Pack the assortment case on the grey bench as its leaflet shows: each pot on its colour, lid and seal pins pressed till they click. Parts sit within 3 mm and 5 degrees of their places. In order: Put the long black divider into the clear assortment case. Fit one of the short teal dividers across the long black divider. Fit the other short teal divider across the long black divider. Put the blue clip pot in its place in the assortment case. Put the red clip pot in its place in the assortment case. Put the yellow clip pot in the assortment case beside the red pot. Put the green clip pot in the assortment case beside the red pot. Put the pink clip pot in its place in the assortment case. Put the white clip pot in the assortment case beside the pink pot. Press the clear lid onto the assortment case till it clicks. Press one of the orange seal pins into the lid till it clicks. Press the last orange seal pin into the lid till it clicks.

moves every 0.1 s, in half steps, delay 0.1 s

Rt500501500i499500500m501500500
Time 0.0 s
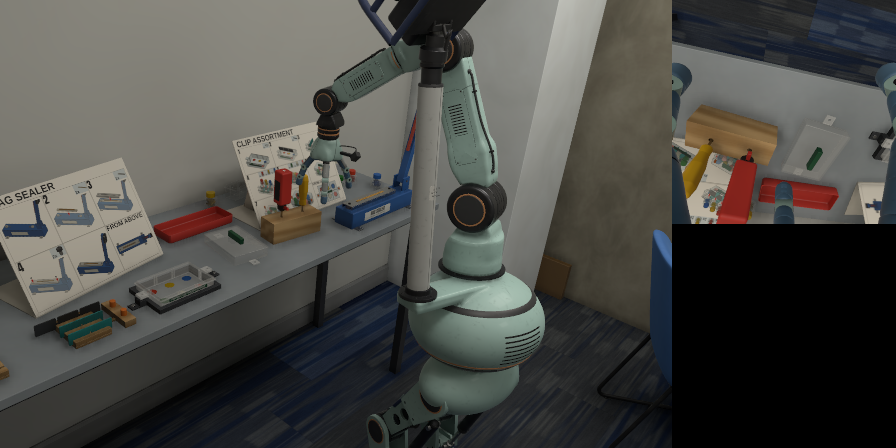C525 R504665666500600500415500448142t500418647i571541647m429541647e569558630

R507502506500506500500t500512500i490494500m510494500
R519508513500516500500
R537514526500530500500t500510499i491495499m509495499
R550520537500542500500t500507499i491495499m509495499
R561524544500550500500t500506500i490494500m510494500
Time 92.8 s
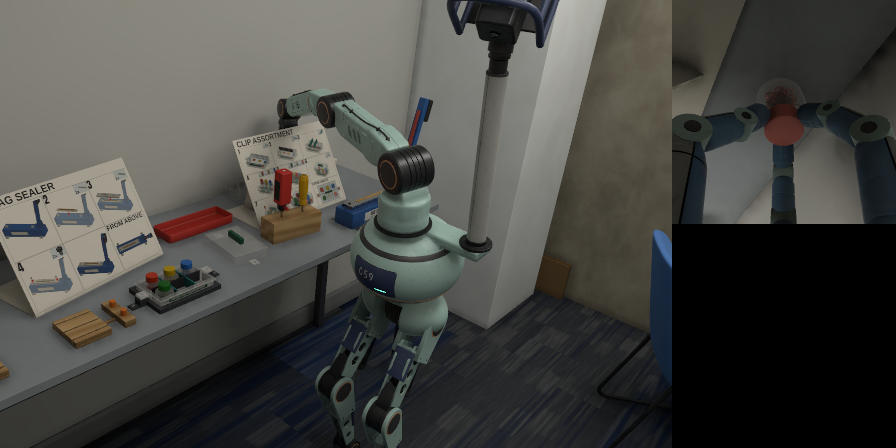C525 R461710814490599508425487565025t500479646i518510646m483509646e509627735

R466452463500504500500
R448440444500506500500
R437428431498508500500
R431422421498508500500
R431424421498508500500
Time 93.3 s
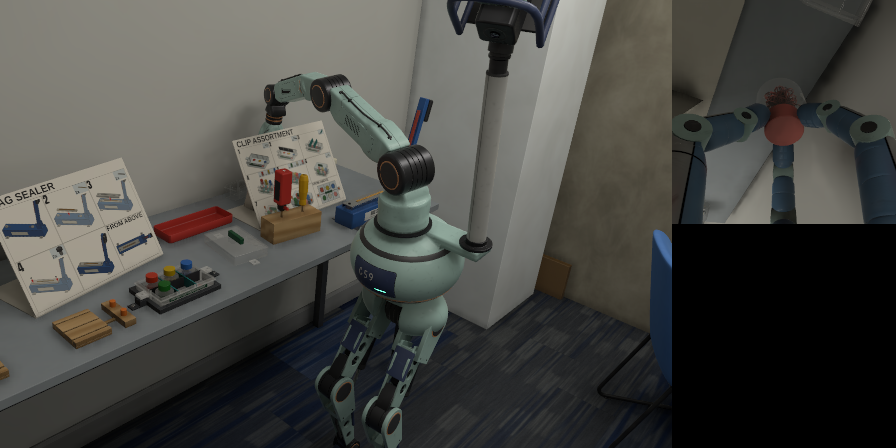C525 R447693798490599508429487570025t500479646i518510646m483509646e502610724

R432426419498508501500
R433428415498508501500
R432430411500506500500
R430432410498506500500
R431436406498508501500
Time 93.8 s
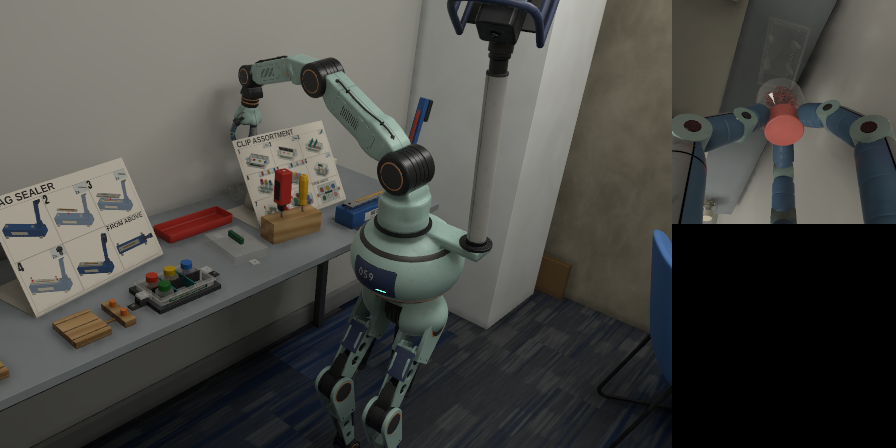C525 R430675777490599509434487574025t500479646i518510646m483509646e497599712

R436442401498508501500
R442450393
R448462386500502500500
R460476381
R470488375
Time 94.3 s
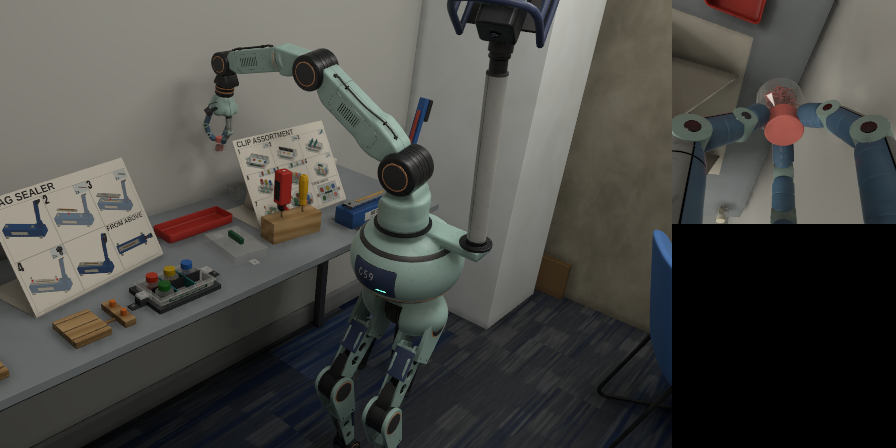C525 R414662744490599509438487577025t500479646i518510646m483509646e491588691

R481500371498498500500
R487510369498496500500
R495518371498496500500
R502524370500496500500
R505526373500494500500
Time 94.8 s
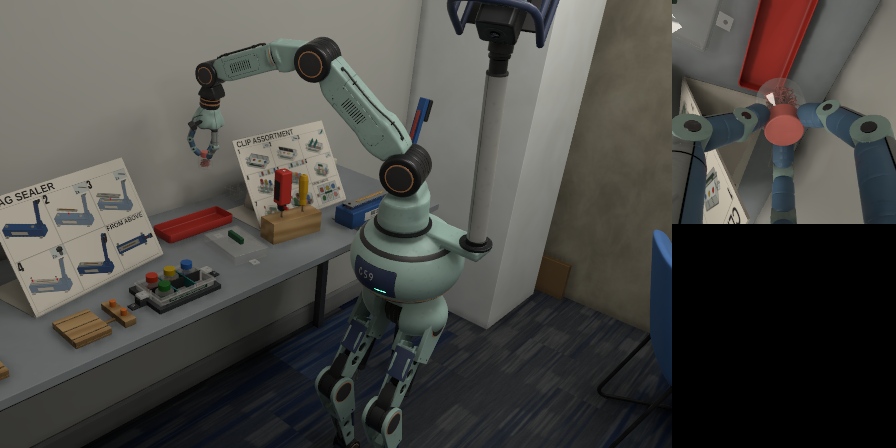C525 R411665709490599509436487575025t500479646i518510646m483509646e494578672

R509530372498494500500
R513534375499494498500
R517538374500494498500
R519538377500494500500
R522542378498494500500
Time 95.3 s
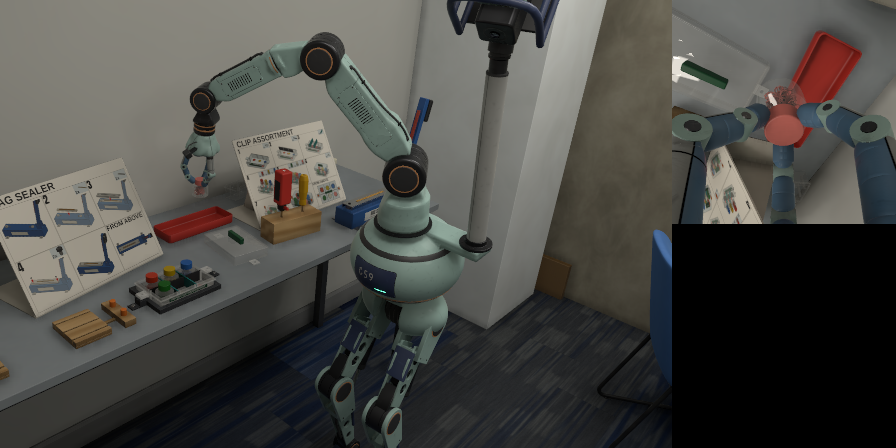C525 R415675674490599509431487571025t500479646i518510646m483509646e497573656

R522542378498494500500
R522542378500494500500
R524542378500494500500
R524544378498494500500
R525544383499494498500
